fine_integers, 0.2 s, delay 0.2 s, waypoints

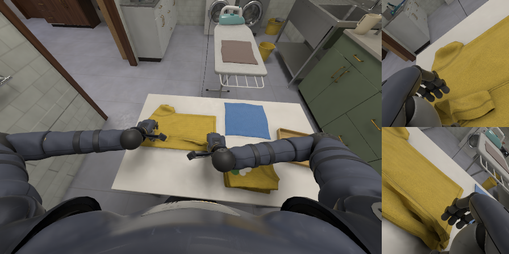R 376 -91 57, 12 -1 -99, 99 -2 12, 50, tips 14 15 125, 21 79 125, 4 80 125, -13 80 122, -28 82 110. L 447 187 60, 12 -1 -99, -99 1 -12, 50, tips 15 -14 124, 21 -79 125, 4 -79 125, -13 -80 122, -28 -82 110. Base. Head 0 57. Camera 120 0 631, 54 0 -84, 0 -100 0
37598,-9143,5683,21817,21282,1180,4992,1437,1455,12455,2112,7936,12534,420,7957,12537,-1254,7998,12169,-2800,8216,10959,44741,18680,6040,-21510,21805,-1393,4993,1508,-1435,12426,2125,-7934,12522,393,-7922,12516,-1277,-8014,12191,-2775,-8214,10956,0,0,0,6,9988

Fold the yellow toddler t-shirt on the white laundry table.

37317,-9130,5647,21494,20971,1635,4967,1458,1508,12456,2108,7883,12535,424,7964,12535,-1251,8015,12171,-2795,8233,10957,44368,18570,5992,-21133,21617,-1938,4959,1548,-1483,12425,2121,-7973,12524,399,-7832,12511,-1274,-8031,12193,-2778,-8229,10955,-2,0,5,-17,9988
